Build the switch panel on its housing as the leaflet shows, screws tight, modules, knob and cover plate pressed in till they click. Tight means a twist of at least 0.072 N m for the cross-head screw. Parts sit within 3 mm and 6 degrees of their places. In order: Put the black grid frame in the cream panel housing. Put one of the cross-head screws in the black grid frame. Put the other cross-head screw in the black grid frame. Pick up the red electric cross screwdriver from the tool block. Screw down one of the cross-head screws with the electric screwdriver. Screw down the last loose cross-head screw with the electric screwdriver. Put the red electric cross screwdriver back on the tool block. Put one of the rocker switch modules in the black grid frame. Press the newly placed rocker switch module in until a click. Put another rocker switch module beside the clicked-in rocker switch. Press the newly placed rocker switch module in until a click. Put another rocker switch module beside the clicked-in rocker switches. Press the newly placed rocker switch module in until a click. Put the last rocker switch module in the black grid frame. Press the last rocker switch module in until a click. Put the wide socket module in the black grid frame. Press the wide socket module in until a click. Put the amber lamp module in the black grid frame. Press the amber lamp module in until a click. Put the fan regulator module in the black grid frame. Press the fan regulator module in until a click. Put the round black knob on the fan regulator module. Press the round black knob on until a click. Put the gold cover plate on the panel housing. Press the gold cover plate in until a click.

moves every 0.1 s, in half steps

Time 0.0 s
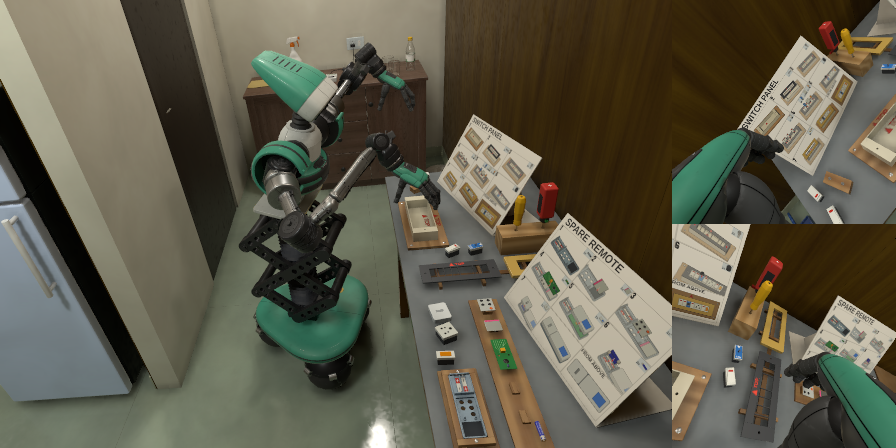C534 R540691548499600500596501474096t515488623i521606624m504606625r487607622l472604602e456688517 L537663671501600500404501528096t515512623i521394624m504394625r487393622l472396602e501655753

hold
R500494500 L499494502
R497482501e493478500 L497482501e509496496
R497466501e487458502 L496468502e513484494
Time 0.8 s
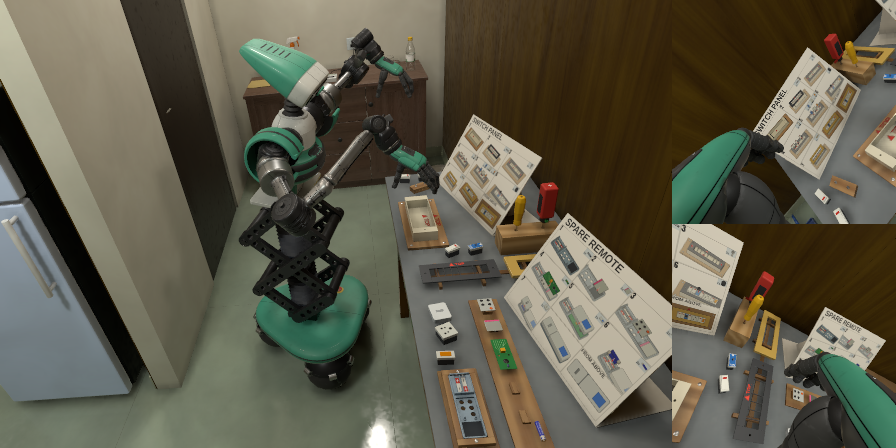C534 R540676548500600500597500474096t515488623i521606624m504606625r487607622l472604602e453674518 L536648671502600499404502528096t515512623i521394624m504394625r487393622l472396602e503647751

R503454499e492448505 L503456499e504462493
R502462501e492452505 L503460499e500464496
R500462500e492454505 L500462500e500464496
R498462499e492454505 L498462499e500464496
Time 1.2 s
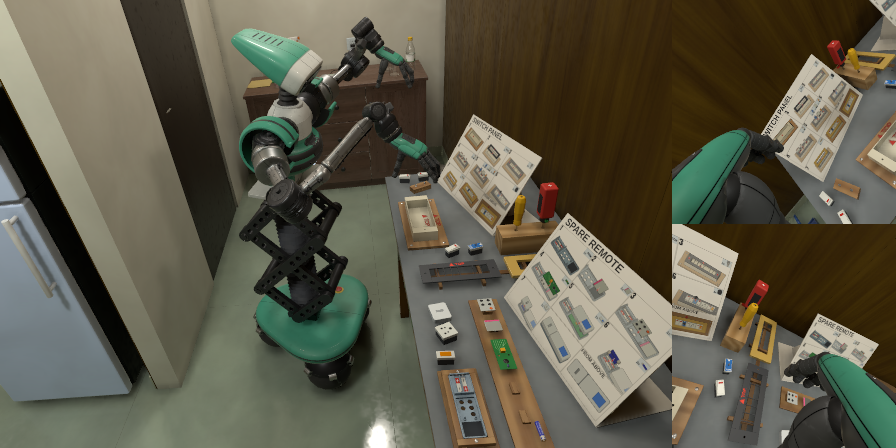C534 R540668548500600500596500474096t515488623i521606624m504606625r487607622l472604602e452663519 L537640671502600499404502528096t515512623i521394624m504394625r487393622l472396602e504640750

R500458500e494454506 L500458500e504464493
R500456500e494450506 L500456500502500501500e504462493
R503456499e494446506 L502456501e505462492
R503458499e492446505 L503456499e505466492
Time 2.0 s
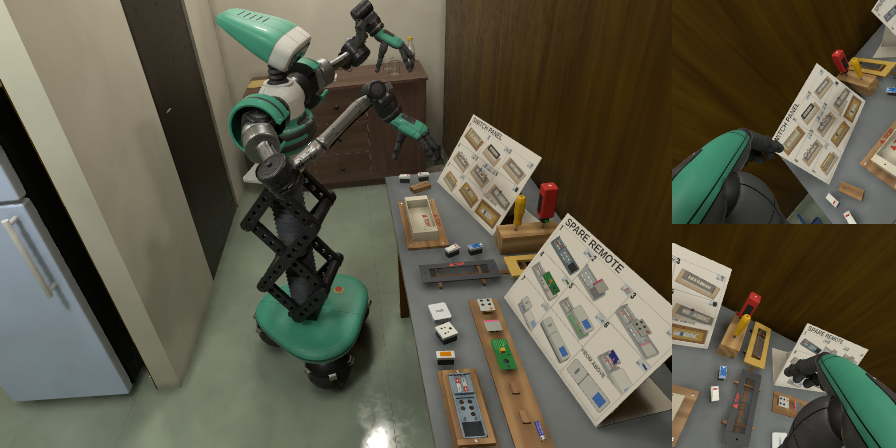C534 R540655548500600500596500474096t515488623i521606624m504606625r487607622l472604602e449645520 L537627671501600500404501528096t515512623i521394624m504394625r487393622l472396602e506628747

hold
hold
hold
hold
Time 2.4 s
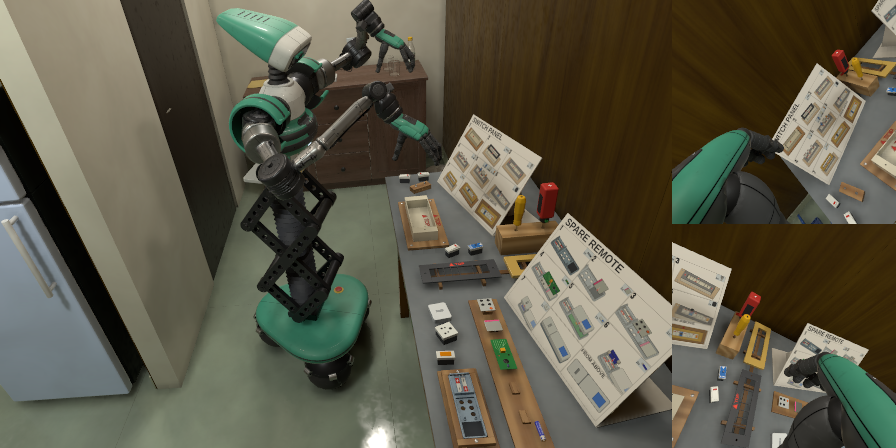C534 R541655548500600500596500474096t515488623i521606624m504606625r487607622l472604602e449645520 L537627671501600500404501528096t515512623i521394624m504394625r487393622l472396602e506629747

Li499500500m500504500
Li498500500m500524497r500516501l500505502
Li496500500m501550480r500543492l502529507
Li495500500m502553457r502561465l506557491
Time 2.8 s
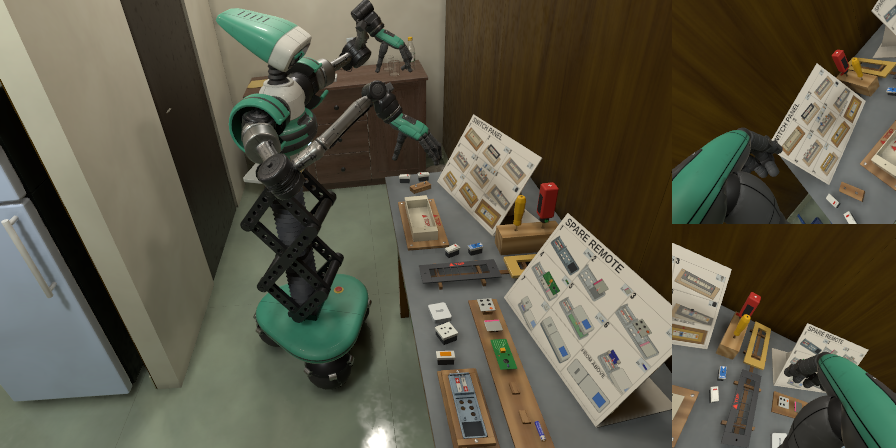C534 R540655548500600500596500474096t515488623i521606624m504606625r487607622l472604602e449645520 L537627671501600500404501528082t515512623i518395624m505436613r487428618l473417609e506629747

Lm502532458r503546448l507557463
Lm501511476l504530455
Lm500503493r501503482l500506469
Lm500501495l500500491
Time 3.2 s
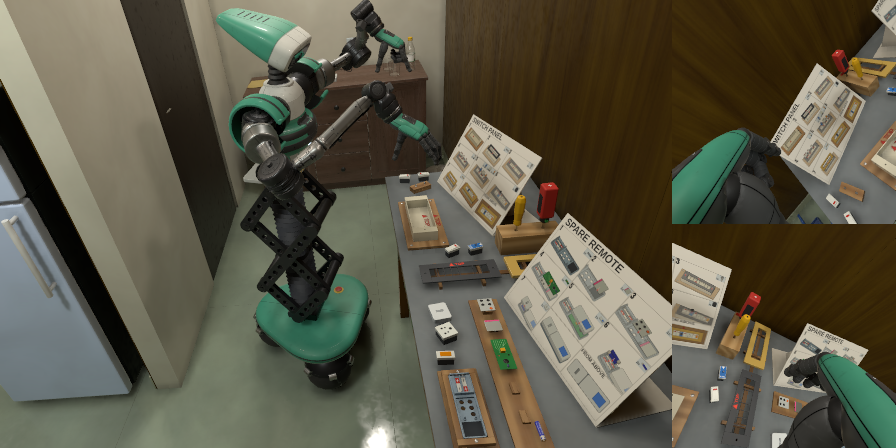C534 R540655548500600500596500474096t515488623i521606624m504606625r487607622l472604602e449645520 L537627671501600500404501528071t515512623i515396624m506457578r490461570l478461562e506629747

L500500500t500499501i500502501r500499496l501500496
L502518482t500493501i500507501e501498498
L504544463t500488502i500512501m500500499e504496493
L507568439t500486501i500512500e519506481
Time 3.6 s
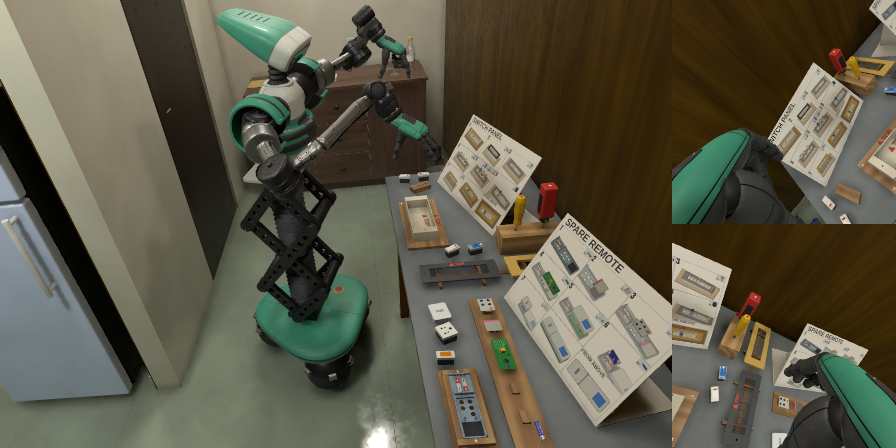C534 R540655548500600500596500474096t515488623i521606624m504606625r487607622l472604602e449645520 L538633666501600500404501528057t515504625i515407626m506456575r490460566l479461560e507629746

L507584424500500500500i500511500e530514467
R500502500501500503500 L506594414i500511500
R500500500 L507596413t500496499i500511500
R500498500500500500500 L507598413t500491500i500511500
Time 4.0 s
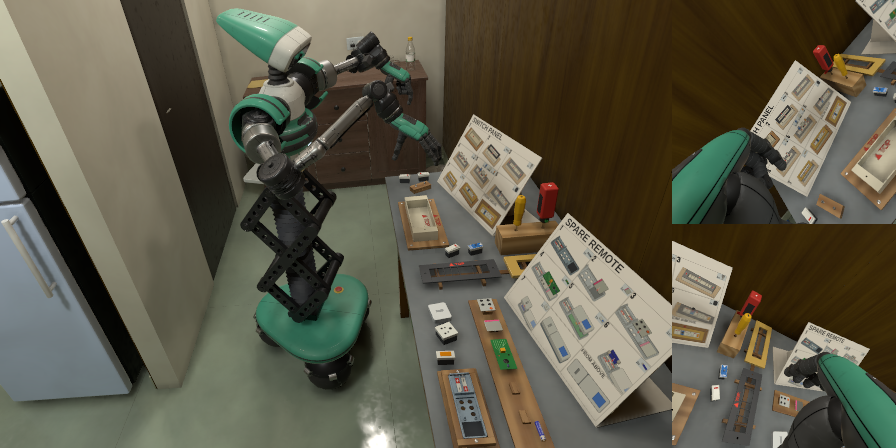C534 R540655548499600500596501474096t515488623i521606624m504606625r487607622l472604602e450645520 L540652648500600500404500528040t515494625i515421626m506456574r490460566l479461560e514633738

L507598413t500489500i500511500
L507598413t500490500i500505500
L507596413t500490500i500504500e532532426
L507598413t500495500e528532425
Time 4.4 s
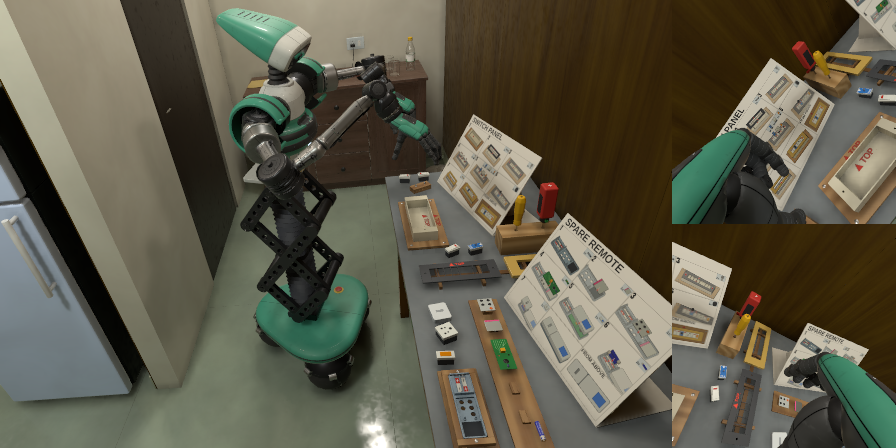C534 R540655548499600500596500474096t515488623i521606624m504606625r487607622l472604602e449645520 L541672630500600500404500528023t515481625i515429626m506457574r490460566l479461560e522640724

L509596414t501493499i501511498m500500499r500500499l500499499
L509598414500500500500t500499500i500501500m500499500r499500500
L509598414t500498500i499500500m500500501
L507598413t499498500i499495500m500500501l500500501
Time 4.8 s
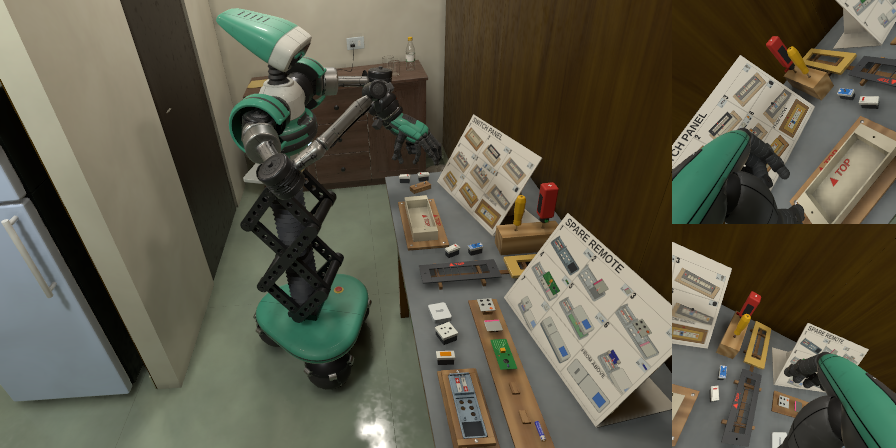C534 R540655548499600500596501474096t515488623i521606624m504606625r487607622l472604602e449645520 L542692612499600501404499528019t515478624i515432625m506456575r489460566l479460559e526648707

L509598414
L511594415i500498500r501500500
L508592418
L507576431
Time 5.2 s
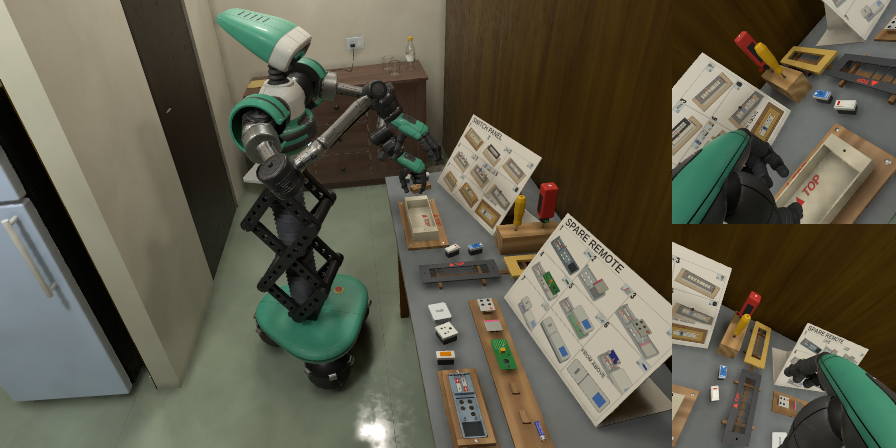C534 R540655548499600500596501474096t515488623i521606624m504606625r487607622l472604602e449645520 L544712595499600501404499528018t515476624i515430625m506456575r490460566l479461560e525658690

L507560448
L505534470
hold
L503500499
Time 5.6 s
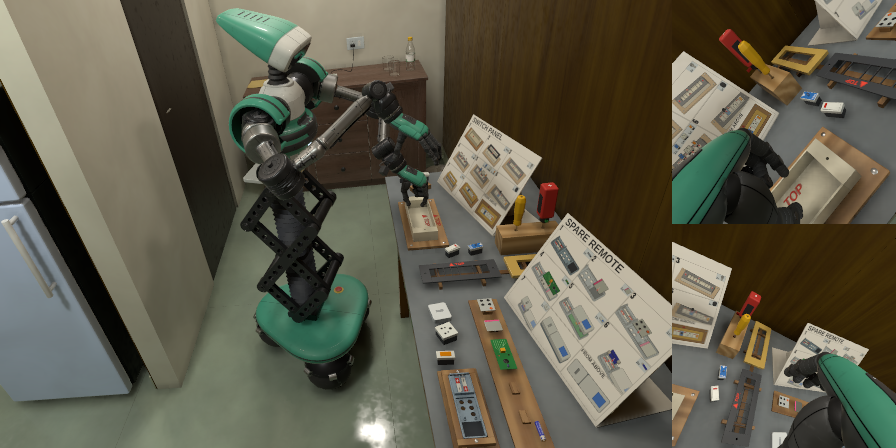C534 R540655548499600500596501474096t515488623i521606624m504606625r487607622l472604602e449645520 L544718589499600500404499527018t515476624i515430625m506456575r490460566l479461560e523662683

L502498501
hold
hold
B500499501
B502493503
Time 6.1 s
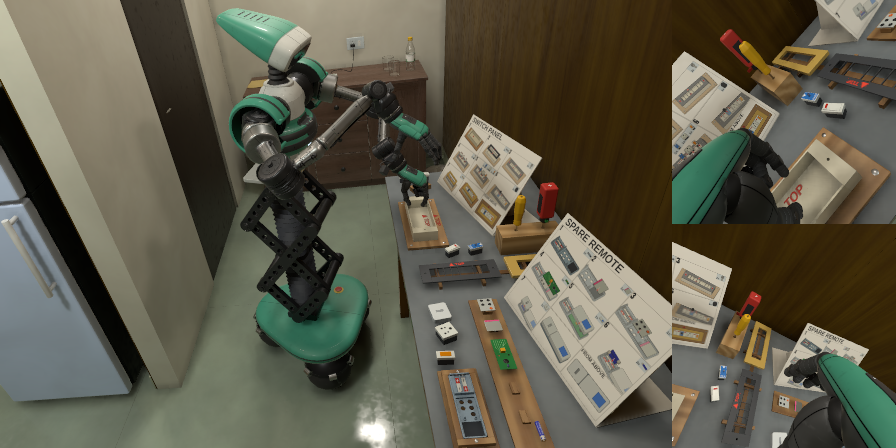C534 R540655548499600500597501474096t515488623i521606624m504606625r487607622l472604602e449645520 L545718589499600500404499527018t515476624i515430625m506456575r490460566l479461560e523662683

B504484507
B507473512
B510464516
B513456520
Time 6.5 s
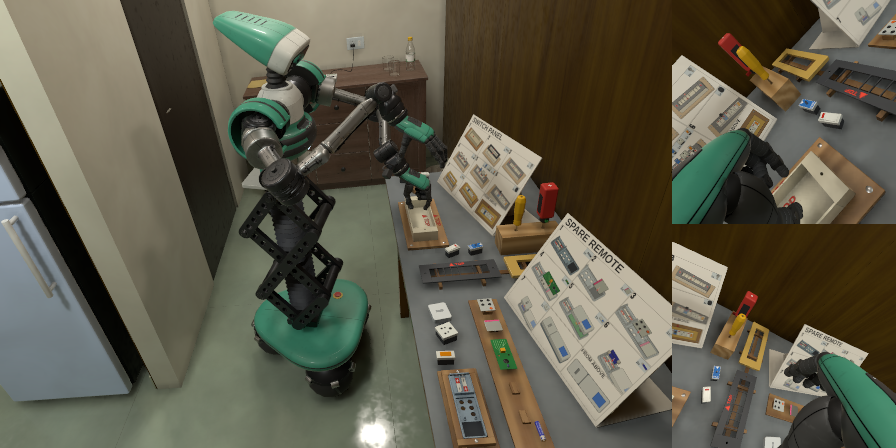C534 R544654540499600499597500477096t515488623i521606624m504606625r487607622l472604602e453645511 L546717581499600500403500524018t515476624i515430625m506456575r490460566l479461560e521662676

B514449523
B516443526
B517438529
B519434530
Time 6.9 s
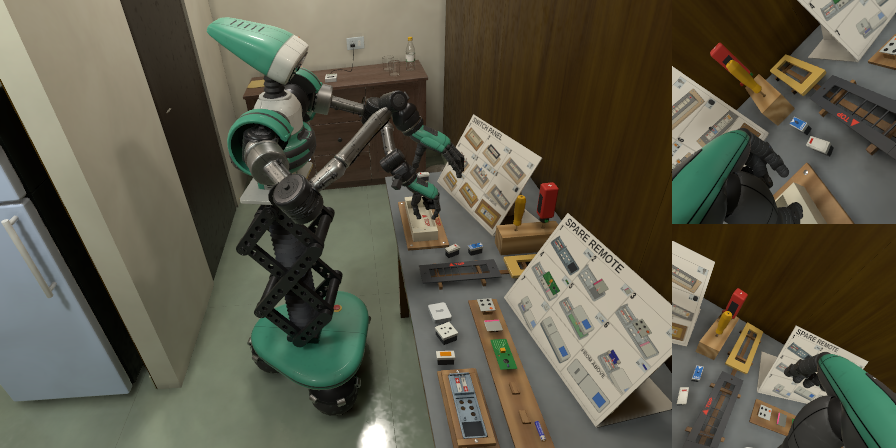C534 R552654524499600499599500485096t515488623i521606624m504606625r487607622l472604602e463645489 L551717566499600500401499516018t515476624i515430625m506456575r490460566l479461560e519662658

B519432531
B520432531
B519433530
B518436529
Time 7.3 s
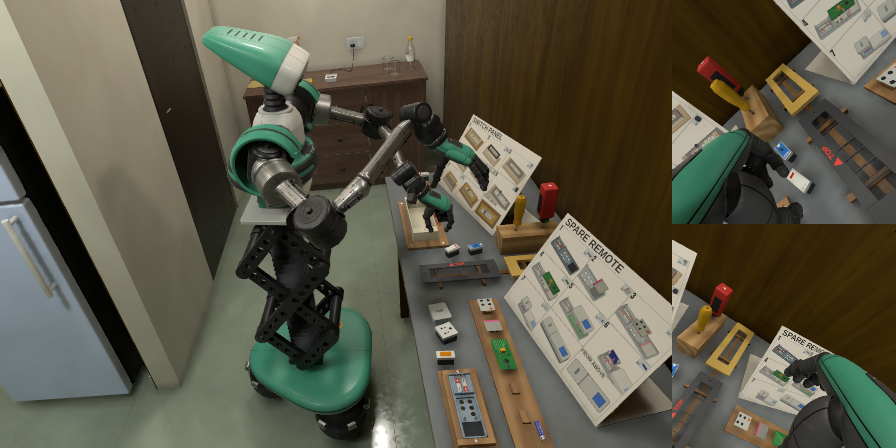C534 R563655505499600500600501493096t515488623i521606624m504606625r487607622l472604602e477645463 L558718547499600500400499508018t515476624i515430625m506456575r490460566l479461560e518662637

B516441527
B515447524
B513453521
B511461518
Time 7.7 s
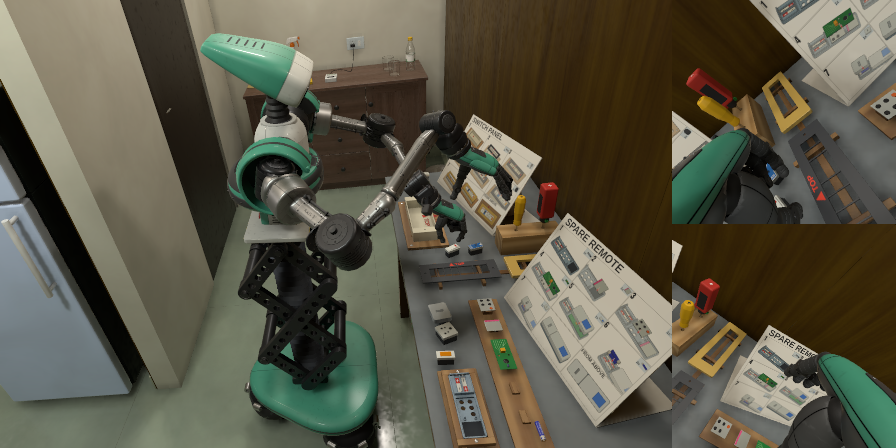C534 R572655492499600500600501500096t515488623i521606624m504606625r487607622l472604602e490645444 L565718533499600500400499501018t515476624i515430625m506456575r490460566l479461560e519662620

B508471514
B505481509
B502491504
hold
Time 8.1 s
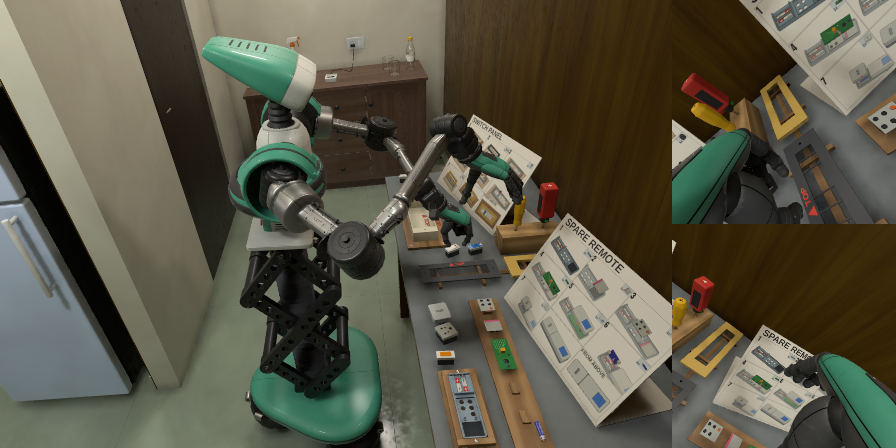C534 R575655488499600500600501502096t515488623i521606624m504606625r487607622l472604602e496645436 L567718529499600500400499499018t515476624i515430625m506456575r490460566l479461560e519662613

hold
hold
hold
hold
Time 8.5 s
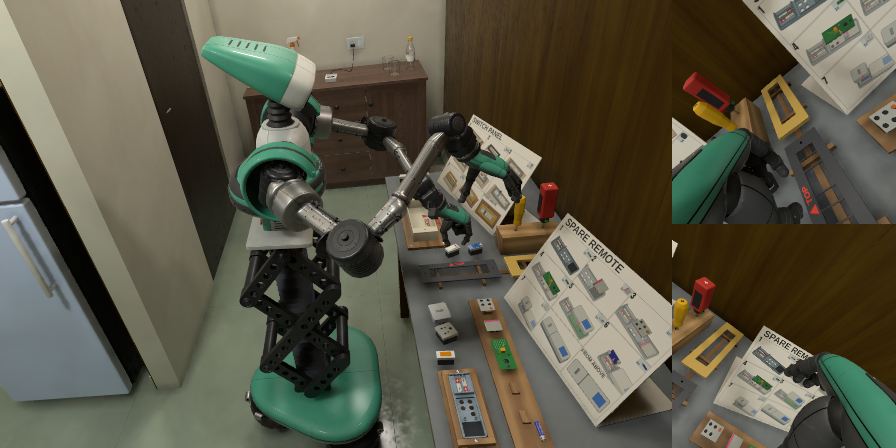C534 R575655489499600500600501502096t515488623i521606624m504606625r487607622l472604602e496645436 L567718530499600500400499499018t515476624i515430625m506456575r490460566l479461560e519662613

hold
hold
hold
L499530494
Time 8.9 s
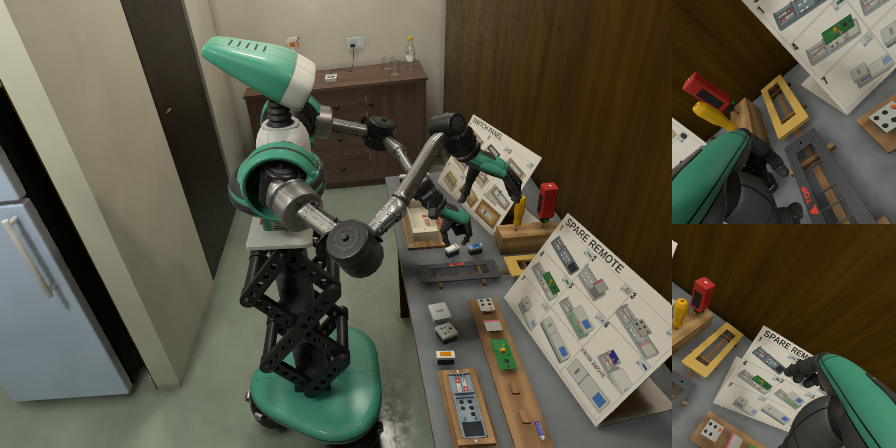C534 R575655489500600500600500502096t515488623i521606624m504606625r487607622l472604602e496645436 L567718530499600500400499499018t515476624i515430625m506456575r490460566l479461560e519662613

L500558486
L497572482
L498562485501502498500
L498540492
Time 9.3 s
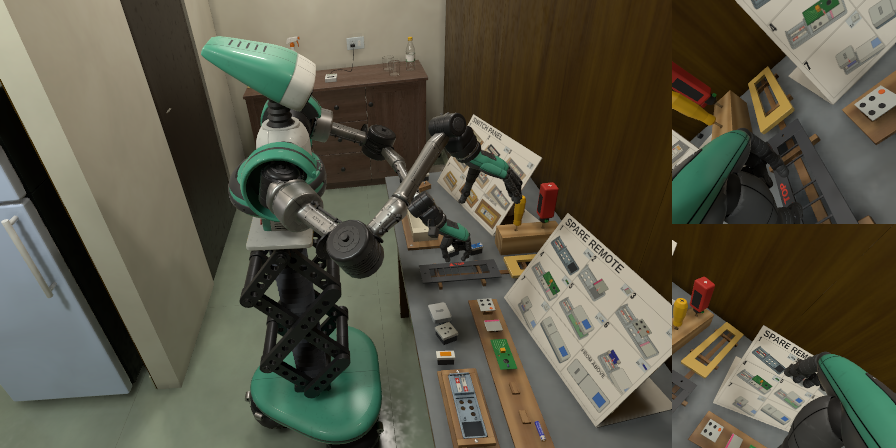C534 R575655489499600500600501502096t515488623i521606624m504606625r487607622l472604602e496645436 L567731526499600501400499499018t515476624i515430625m506456575r490460566l479461560e517668609

hold
hold
hold
L501520503498498499500
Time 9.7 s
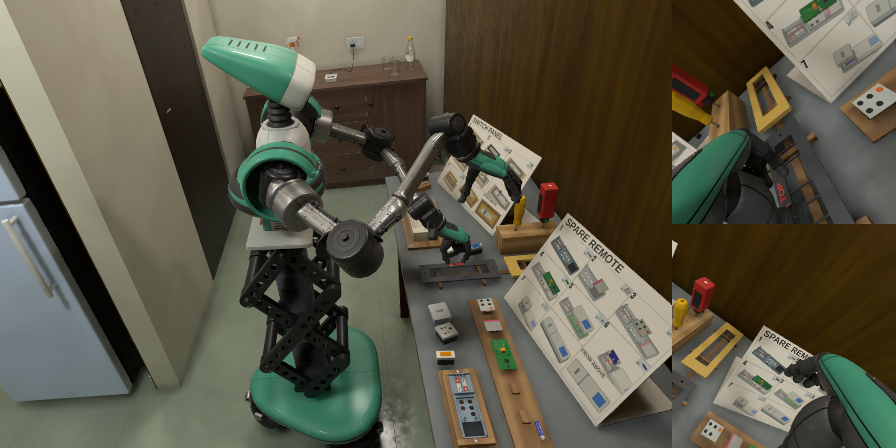C534 R575655489500600500600500502096t515488623i521606624m504606625r487607622l472604602e496645436 L567732526500600500400500499018t515476624i515430625m506456575r490460566l479461560e517669608

L502538501e494510494
L499550502e495514490
L500542500
L499530502
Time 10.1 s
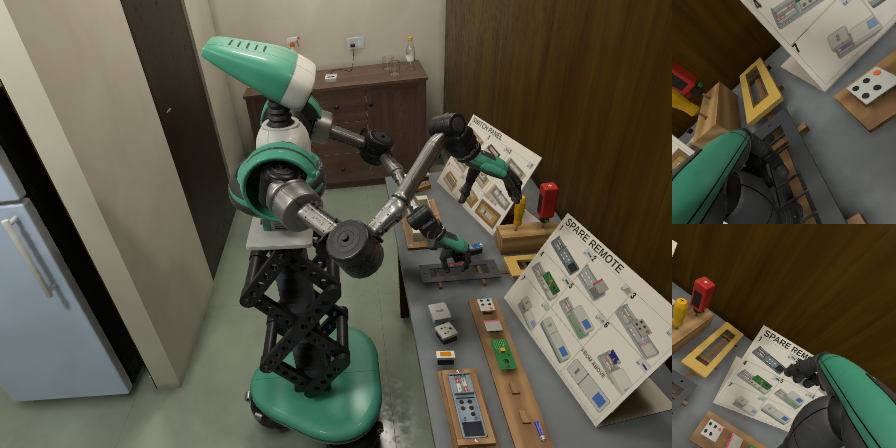C534 R575655489499600500600501502096t515488623i521606624m504606625r487607622l472604602e496645436 L567742526500600500400500499018t515476624i515430625m506456575r490460566l479461560e516671606

hold
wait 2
Lt500495500i499504500
hold
Li500505500
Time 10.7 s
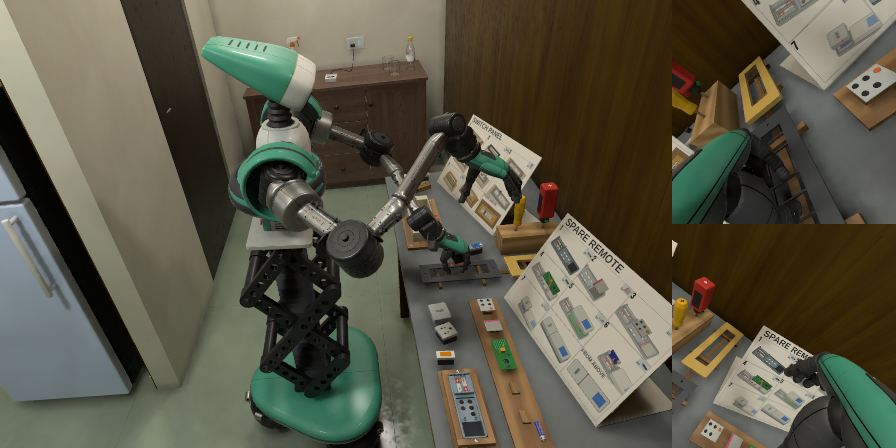C534 R575655489499600500600501502096t515488623i521606624m504606625r487607622l472604602e496645436 L567742526500600500400500498013t515472624i515432625m506457575r490460566l479461560e515672606

Lt500496500i500505500
Lt500496500i500505500
Lt501497499i501504499m500500499l500500499
Lt501490497i502511497m500500497r500500497l500500498
Lt502483494i503517494l501500497
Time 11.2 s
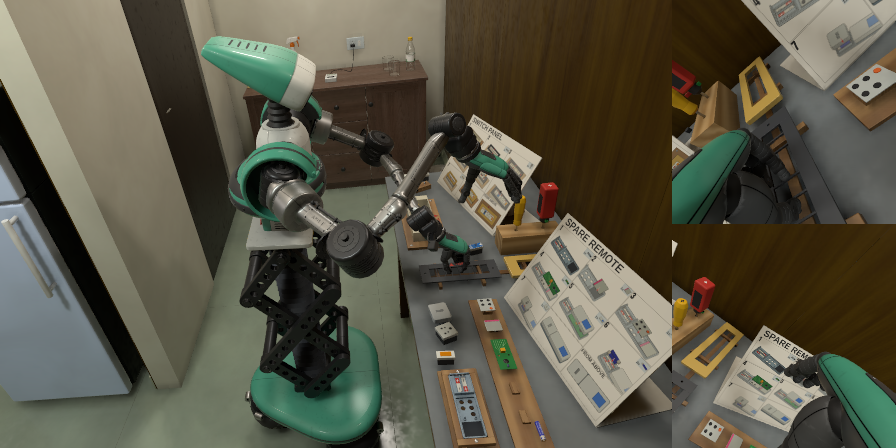C534 R575655489499600500600501502096t515488623i521606624m504606625r487607622l472604602e496645436 L567742527500600499400500498010t515471624i515435626m506456573r490460565l479461559e516672606

Lt501482494i502517494m500500497r500500497
Lt501481494i502518494m500500497r500500497l501500497
Li503518494m500500497
Lm500500497r500500497l500500498
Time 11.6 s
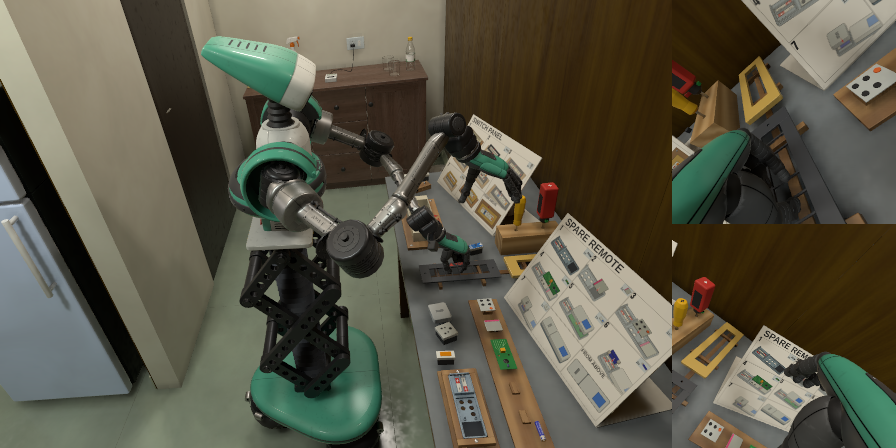C534 R575655489499600500600501502096t515488623i521606624m504606625r487607622l472604602e496645436 L567742527500600499400500498009t515470624i515436625m506456570r491460561l479460555e515672606

Lm500500497r500500497l500500498
L498496499
L498494499t502481494m500500497r499499498l500499498
L500488500
